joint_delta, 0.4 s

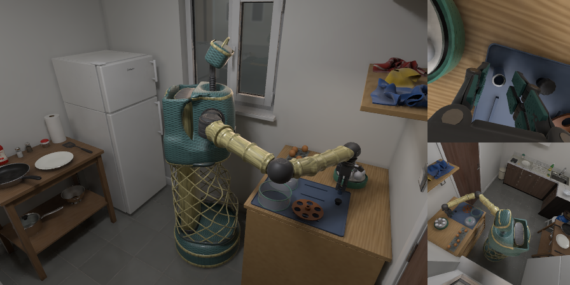R joints 85 47 92 88 86 88 63, 839 -288 60, 0 0 -100, -37 -93 0, 44. Torso joints 656. Base. Camera 319 -1563 956, -15 87 -47, 99 17 0

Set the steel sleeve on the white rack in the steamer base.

R498500498499499496500500 B500500500
